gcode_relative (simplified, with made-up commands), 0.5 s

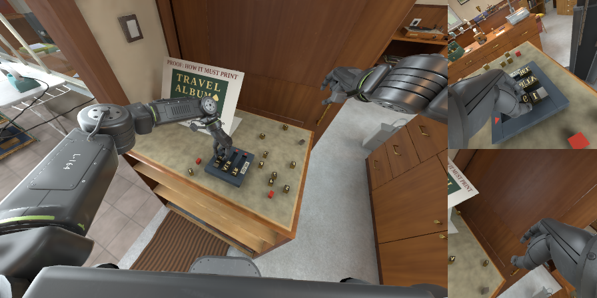R 541 -267 313, 47 0 -88, 88 0 47, 19, tips 12 17 104, 12 61 105, 6 36 63, -9 34 55, -18 32 50. L 496 34 56, -23 14 -96, 41 91 3, 8, tips 12 -25 104, 13 -55 105, 6 -38 53, -9 -35 47, -18 -35 43. Base. Camera 131 2 539, 64 3 -76, 5 -100 0

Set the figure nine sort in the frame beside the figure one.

T2 G91 G1 X-3.5 Y1.7 Z-3.3 A-0.4 B-0.1 C0.0 S0.0
T2 M100 (thumb) -0.9 2.8 1.8
T2 M100 (index) -0.6 -3.0 1.1
